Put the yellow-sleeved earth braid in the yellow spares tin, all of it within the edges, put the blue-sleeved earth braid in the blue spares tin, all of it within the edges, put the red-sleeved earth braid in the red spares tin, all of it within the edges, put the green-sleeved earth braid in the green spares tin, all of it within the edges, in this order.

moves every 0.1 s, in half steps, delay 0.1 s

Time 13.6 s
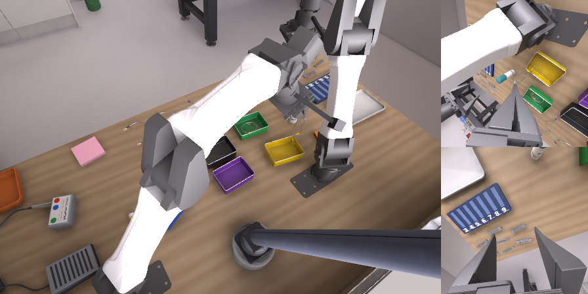C556 R572633430500600502403501476075 L557619357542579544432560457000

L510538498496502505500
L513558498493502507500
L513574498491500511500
L505582497489500512500
L494580495489500512500
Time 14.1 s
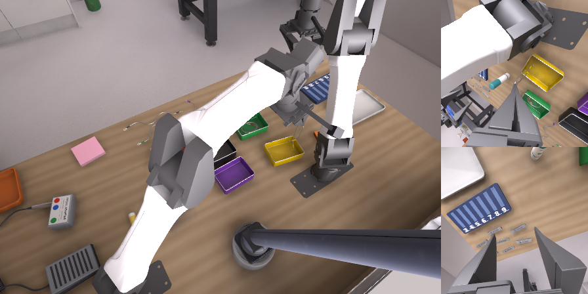C556 R572633430500600502403501476075 L559630357538584539429553454000

L483572490490500510500
L474570487493500507500
L464564484
L460546489
L469534497
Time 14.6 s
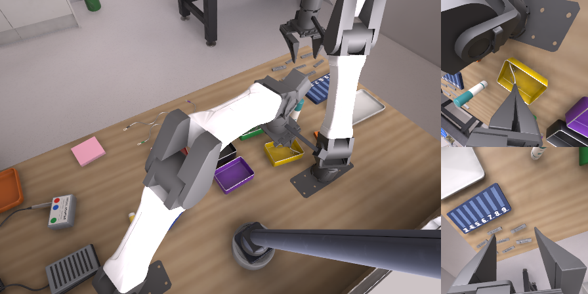C556 R572633430500600502403501476075 L552649353531589533425545451000

L480532502
L491532501
L496526501503502498514
L498510501
hold
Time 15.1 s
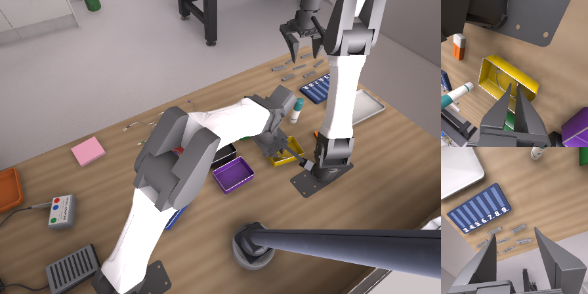C556 R572633430500600502403501476075 L550657353533588535426547452014

L498496501
hold
hold
hold
L498480501
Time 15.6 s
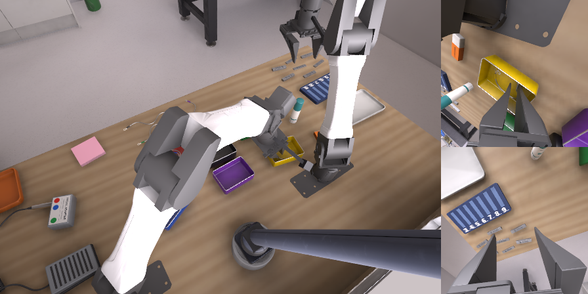C556 R572633430500600502403501476075 L550657353533588535426547452014

L497458502
L492422503497502502500
L482392505496504505505
L447404508496504508500
L406448502491506511500
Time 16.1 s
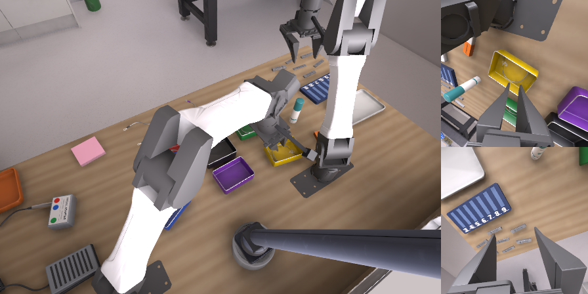C556 R572633430500600502403501476075 L547644354530590532424543452019

L377486496486506515500
L373496496488506514500
L374496495489506515500
L377492496490506514500
L377492496489506512500
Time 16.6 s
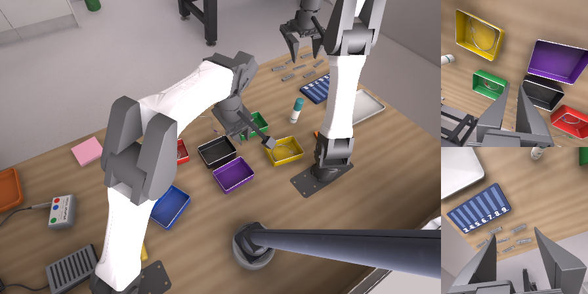C556 R572633430500600502403501476075 L518643354519596522417527452019

L377494496489506512500
L376498497489506512500
L376502497489504512500
L379514494488504514500
L389522495490506514500
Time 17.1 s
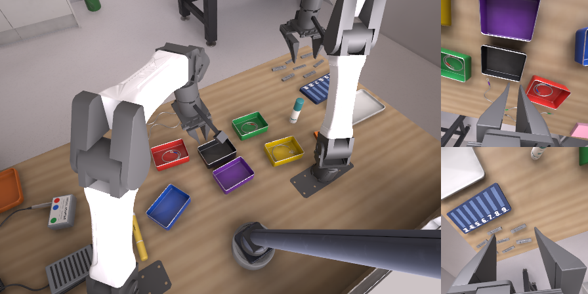C556 R572633430500600502403501476075 L488644355509599512413514453019

L413526495491504511500
L442524494493502507500
L468518496
hold
hold
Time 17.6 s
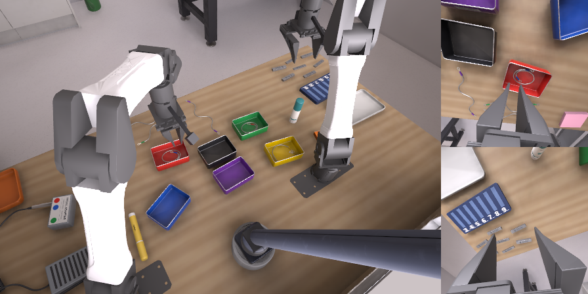C556 R572633430500600502403501476075 L473648355503600508411506455019

hold
L498526497497506502500
L498542497497510502500
L498558497498510501500
L498564497498508501500
L498562497
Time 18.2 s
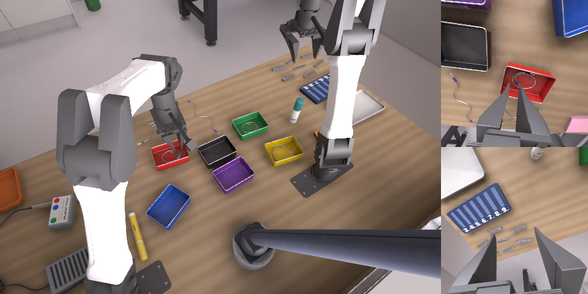C556 R572633430500600502403501476075 L473655354503600508409506459019

L498552497
L499540496498502501500
L499532496
L498524497
L499522496498502501481
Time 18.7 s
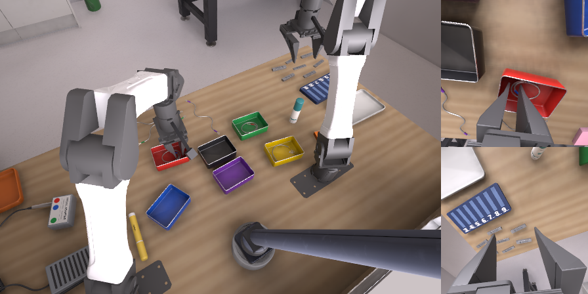C556 R572633430500600502403501476075 L472662354503600508408506460019

L499522496
hold
hold
L500520497
L500508497
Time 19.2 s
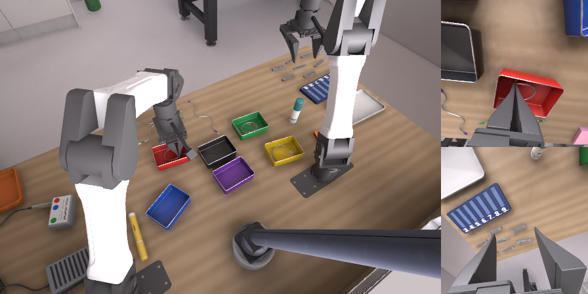C556 R572633430500600502403501476075 L472662354503600508408506460001

L500492500
L500464500
L502434503
L503410505
L501400504
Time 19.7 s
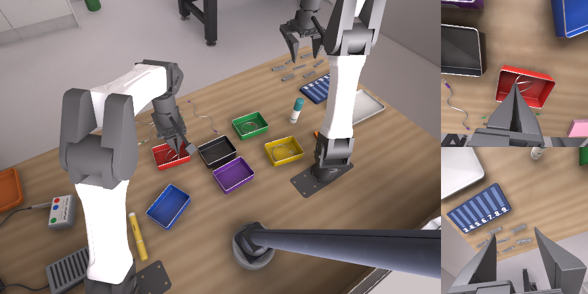C556 R572633430500600502403501476075 L472655354502600505408504460001

L501412502
L503434500
L502460499
L503476500
hold
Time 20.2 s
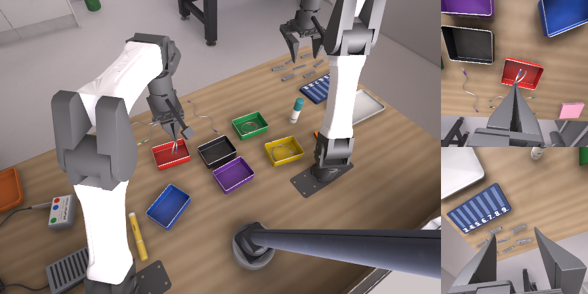C556 R572633430500600502403501476075 L472642354502600506408504460001

hold
hold
hold
hold
hold
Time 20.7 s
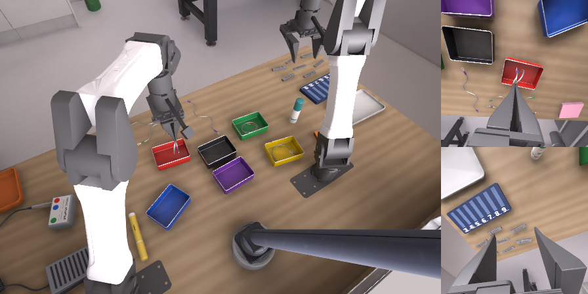C556 R572633430500600502403501476075 L472641354502600506408504460001

hold
hold
hold
hold
hold
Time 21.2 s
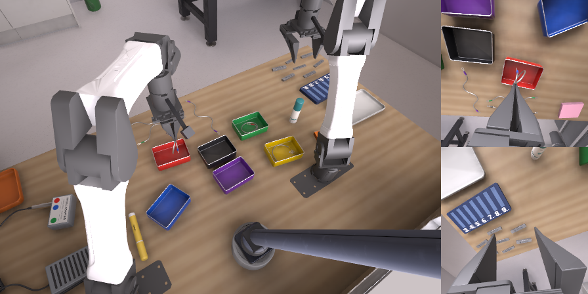C556 R572633430500600502403501476075 L472641354502600506408504460001

hold
L501480492502498499500
L500472478502494499500
L500464454502488499500
L496464427500484500500
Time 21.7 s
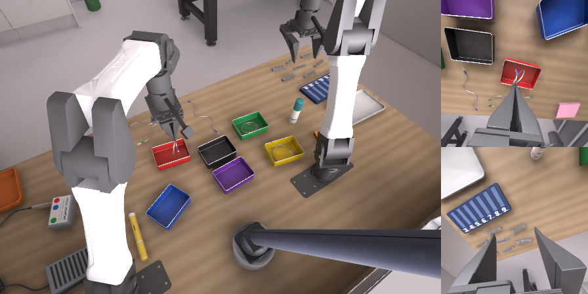C556 R572633430500600502403501476075 L472639351502600506409504458001

L492474405499480498500
L494490394500480497500
L494500390502478499500
L493504393502478499500
L495504399503480498500
